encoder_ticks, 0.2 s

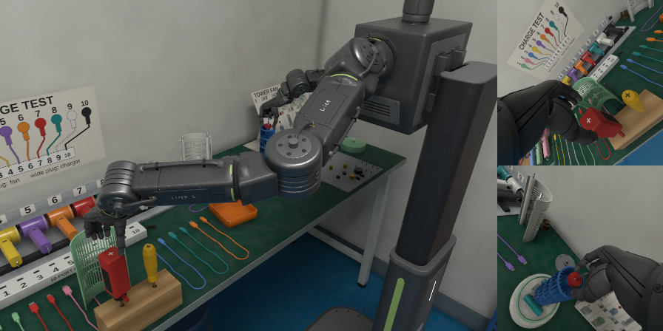R joints 54 30 -75 98 28 -67 58, 548 -54 1025, 1 1 -100, 98 22 1, 16, tips 6 20 104, 20 58 106, 5 38 58, -9 34 52, -18 33 47. L joints 134 119 -130 68 98 -56 -57, 280 707 1053, -1 9 -100, -100 4 1, 61, tips 13 -3 104, 18 -76 105, 4 -76 106, -10 -76 102, -23 -75 92. Torso joints 918. Base. Camera -360 953 1582, 62 -62 -48, -70 -72 2
2658,2390,1198,3159,2365,1289,2702,16,6,20,104,20,58,106,5,38,58,-9,34,52,-18,33,47,3578,3400,573,2817,3161,1407,1403,61,13,-3,104,18,-76,105,4,-76,106,-10,-76,102,-23,-75,92,918,0,0,2048

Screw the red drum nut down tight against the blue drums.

2658,2390,1198,3159,2365,1289,2703,5,-1,28,105,27,51,105,5,38,58,-9,34,52,-18,33,47,3578,3400,573,2817,3161,1407,1403,61,13,-2,105,18,-76,106,4,-77,106,-10,-77,102,-23,-77,91,918,0,0,2048
